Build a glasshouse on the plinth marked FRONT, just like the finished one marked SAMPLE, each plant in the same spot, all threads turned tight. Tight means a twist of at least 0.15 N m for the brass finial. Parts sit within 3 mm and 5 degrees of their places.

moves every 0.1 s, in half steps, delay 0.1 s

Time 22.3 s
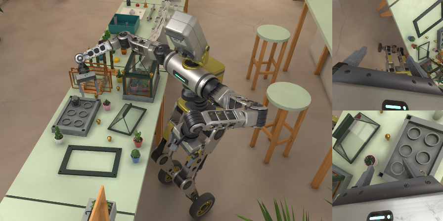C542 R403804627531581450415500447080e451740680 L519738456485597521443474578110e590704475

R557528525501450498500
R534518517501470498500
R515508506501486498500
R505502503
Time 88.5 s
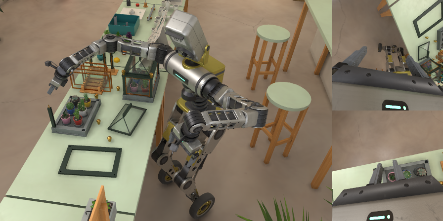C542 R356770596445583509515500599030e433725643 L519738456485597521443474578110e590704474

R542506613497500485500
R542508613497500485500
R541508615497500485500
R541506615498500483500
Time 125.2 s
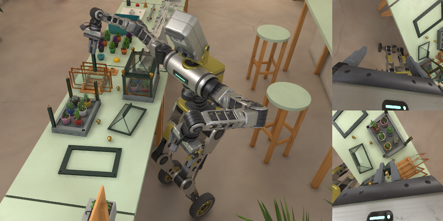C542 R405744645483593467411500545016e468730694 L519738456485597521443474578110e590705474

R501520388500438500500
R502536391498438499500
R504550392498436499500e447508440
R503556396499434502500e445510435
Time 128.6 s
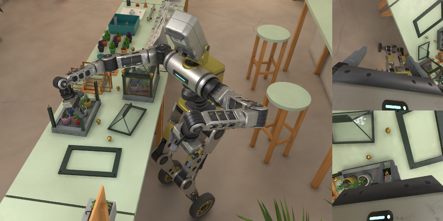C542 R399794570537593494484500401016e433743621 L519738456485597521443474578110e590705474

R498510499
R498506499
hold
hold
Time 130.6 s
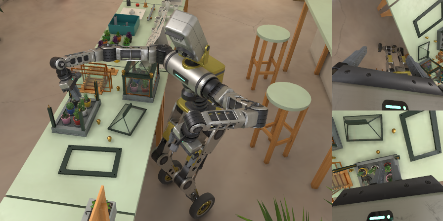C542 R396772583533594494484499401019e432732629 L519738456485597521443474578110e590705474

R499520624503500511500
R499518624502498508500
R499520624504498509500
R499520624503500511500
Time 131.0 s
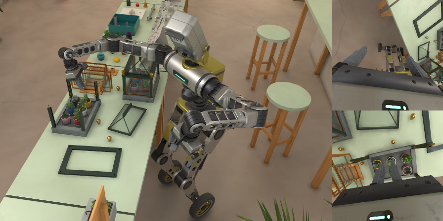C542 R396775610525597496485500401019e436732655 L519738456485597521443474578110e590705474

R499520624503500511500
R499518624503500511500
R499520624503500511500
R499520624503498511500
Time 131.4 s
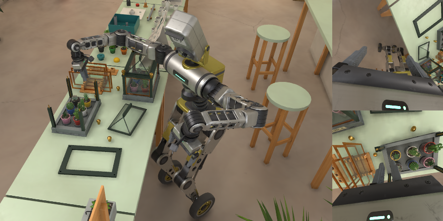C542 R396780637517599498485501401019e446734674 L519738456485597521443474578110e590705474

R498518625503498511500
R499518624503500511500
R499518624503500511500
R498520621503500511500
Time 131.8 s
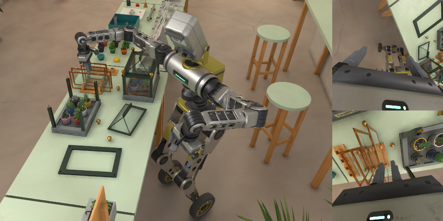C542 R395784664508600500485501401019e458733687 L519738456485597521443474578110e590705474

R498520609504500509500
R499518591504500509500
R499514564
R500510537501500503500
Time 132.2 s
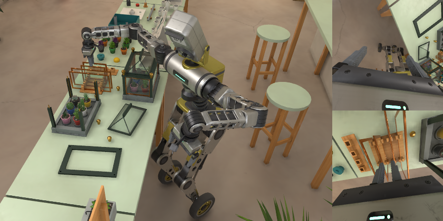C542 R395788687501600502485502401019e466732693 L519738456485597521443474578110e590705474

R498504515
hold
hold
hold
hold
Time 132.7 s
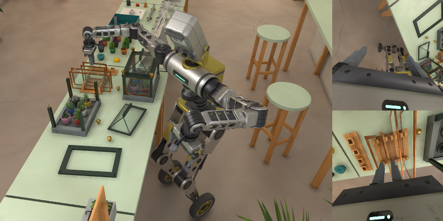C542 R395789690501600502485502401019e467732693 L519738456485597521443474578110e590705474

R498512499
R498528499502500501500
R497546501
R497554501
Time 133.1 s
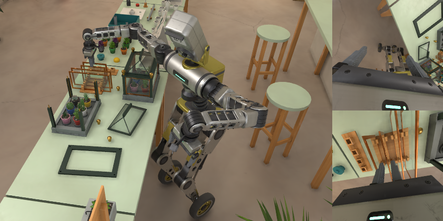C542 R395793690500600503485503401019e466732693 L519738456485597521443474578110e590705474

R499544502
R502526501
R502510501
hold
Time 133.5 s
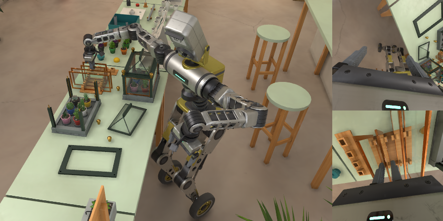C542 R395801690500600503485503401019e465733692 L519738456485597521443474578110e590705474

hold
R500500500500500500481
hold
hold
hold
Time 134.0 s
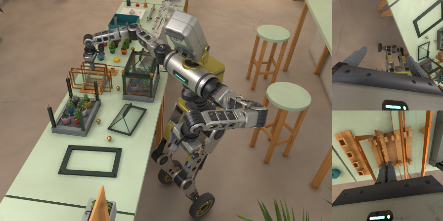C542 R395801690500600503485503401003e465733693 L519738456485597521443474578110e590705474

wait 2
R500492500
R500482500
R498464499
R499448497
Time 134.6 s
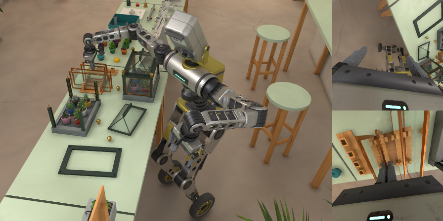C542 R395799690500600503485503401004e465732693 L519738456485597521443474578110e590705474

R499432497
R499418497
R498406495
R498400487
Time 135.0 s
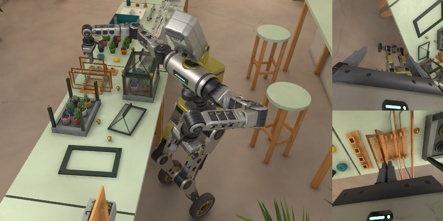C542 R394783690500600503485503401004e466732693 L519738456485597521443474578110e590705474

R496404470
R494414450
R488430427498502499500
R485444409497502501500
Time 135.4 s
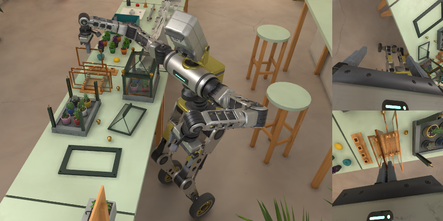C542 R393763681500600503485503401004e462731690 L519738456485597521443474578110e590705474

R486460407e461492464
R487470413e468480468 Le502496501
R486474412497500501500e470472464
R484468399
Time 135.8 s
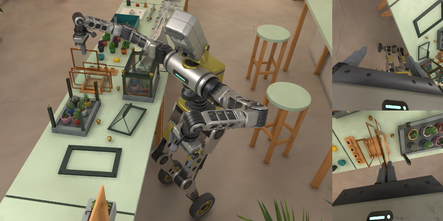C542 R390755662500600502484502401004e453730683 L519738456485597521443474578110e591704474

R484474402
R489494422498502499500
R492506449
R495514472497500501500
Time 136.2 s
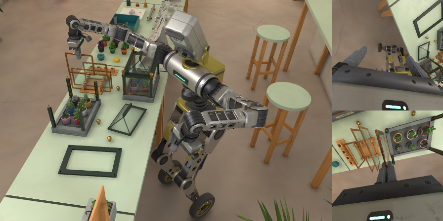C542 R387751643500600501483501401004e446726674 L519738456485597521443474578110e590704475

R498512487
R499506497
hold
hold
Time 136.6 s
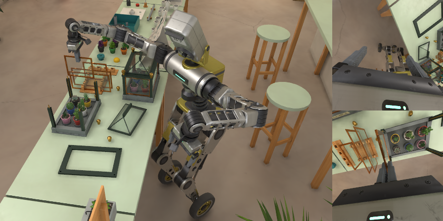C542 R387754641500600500483500401004e445726673 L519738456485597521443474578110e590704475

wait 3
R499500502500498500500
R497504501
R499508502
R500510500
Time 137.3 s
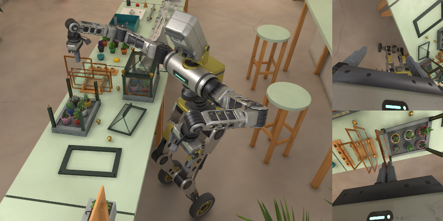C542 R386754641500600500484500401004e445726673 L519738456485597521443474578110e590704475

R500510500
R500510500
R500510500
R500510500
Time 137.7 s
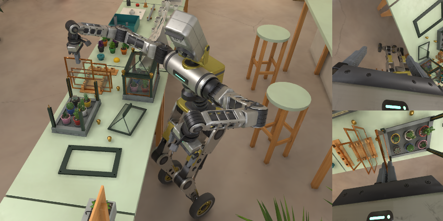C542 R386757641500600500484500401004e446727673 L519738456485597521443474578110e590704475

R500510500
R500512500
R502512501
R502510501
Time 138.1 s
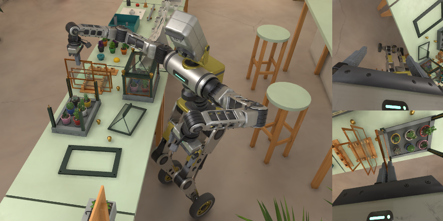C542 R386759641500600500484500401004e446728674 L519738456485597521443474578110e590704475

R500510500
R500510500
R500508500
R500506500
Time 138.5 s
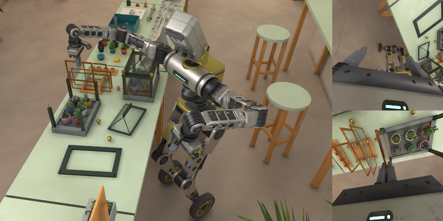C542 R386762641500600500484500401004e447728675 L519738456485597521443474578110e590704475

hold
hold
hold
R500508500
R500520500
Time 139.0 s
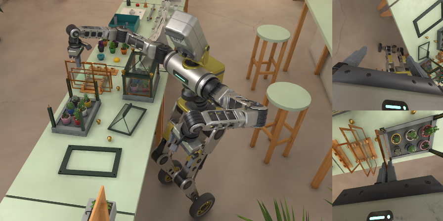C542 R386762641500600500484500401004e447729675 L519738456485597521443474578110e590704475

R500540500
R500554500
R500562500
R500566500
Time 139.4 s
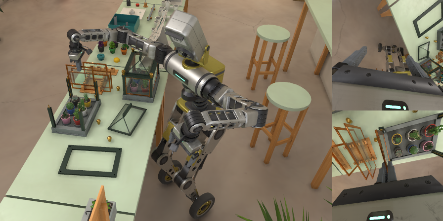C542 R386771641500600500484500401004e448731676 L519738456485597521443474578110e590704475

R502568501
R502564501
R500556500
R500546500
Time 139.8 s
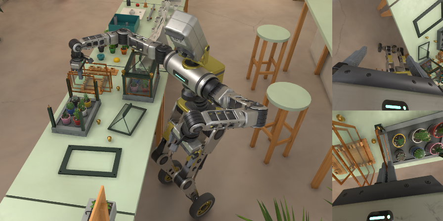C542 R386785641500600500484500401004e449733678 L519738456485597521443474578110e590704475

R500534500
R500522500
R500512500
R500506500
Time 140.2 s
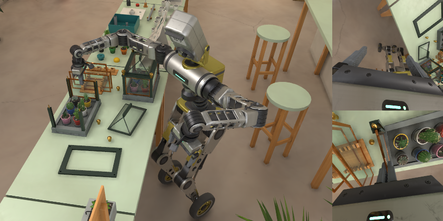C542 R386794641500600500484500401004e449735678 L519738456485597521443474578110e590704475

R500504500
hold
hold
R500500500
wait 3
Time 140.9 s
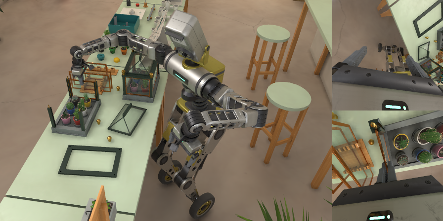C542 R386794641500600500484500401004e449735677 L519738456485597521443474578110e590704475

R500500500500500500513
hold
hold
hold
hold
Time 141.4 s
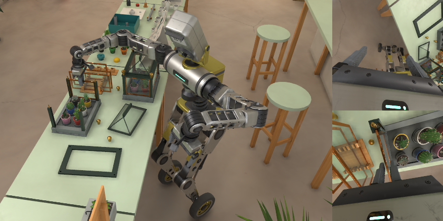C542 R386794641500600500484500401017e449735677 L519738456485597521443474578110e590704475

hold
R500492500
R500480500
R500460500
R502442501
R503434511502500501500
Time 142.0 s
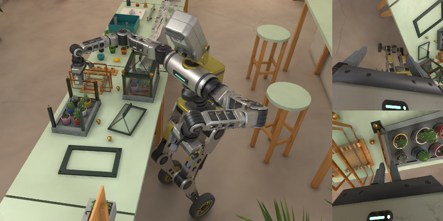C542 R386790641500600500484500401017e449734678 L519738456485597521443474578110e590704475

R505436524503500504503
R510458547502500508500
R514482572502500513500
R518506595504500518500
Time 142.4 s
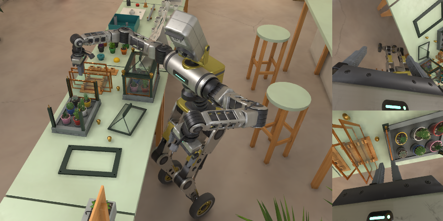C542 R388777647496600501484500401020e452732681 L519738456485597521443474578110e590704475

R521520606505500519500
R523526610505500519500
R523526610504500521500e583502552
R523526610504500521500e586506544
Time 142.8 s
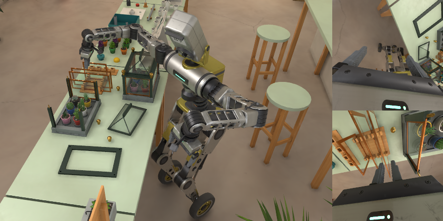C542 R392780669482598504484501401020e468733694 L519738456485597521443474578110e590704475

R522526607505500519500e581506536
R520526594505500516500e568502527
R517526576503500515500e554502519
R512520553503500511500e535502511
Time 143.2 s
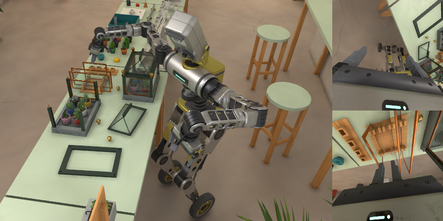C542 R397786692468595507484502401020e485734702 L519738456485597521443474578110e590704475

R507514529e518502505
R503508511e505504498
hold
hold
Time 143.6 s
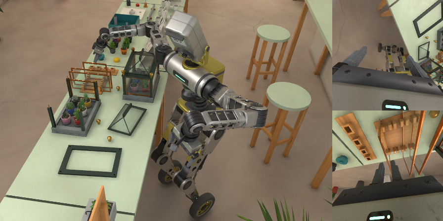C542 R399790699464593509484503401020e490734703 L519738456485597521443474578110e590705475

hold
hold
R495506502
R490514501
R485528503499498502500
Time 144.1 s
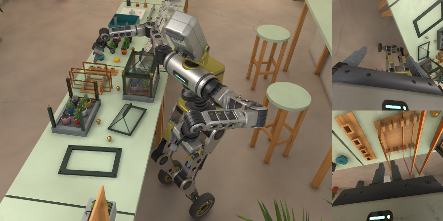C542 R398790699464593509484503401020e490734703 L519738456485597521443474578110e590705475

R481538505
R484538505
R486534501
R492524502
